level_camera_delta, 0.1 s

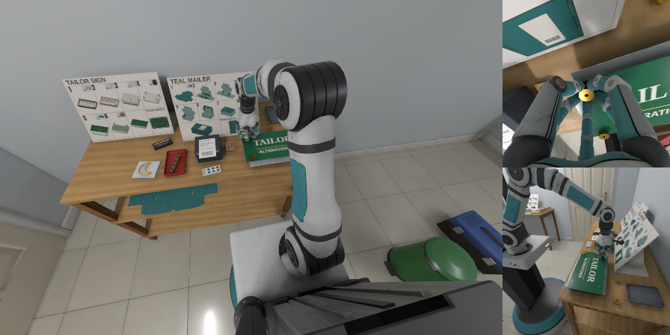R -15 600 613, 1 100 0, 46 -1 -89, 23, tips 0 -19 147, 18 -9 146, 12 15 147, -9 17 147, -19 -3 147. Base. Head -11 55. Camera 1468, 0 82 57, 100 0 0

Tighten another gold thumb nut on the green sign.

R501494500500494500499t500500499i501500500m500501499r500500499l501499500
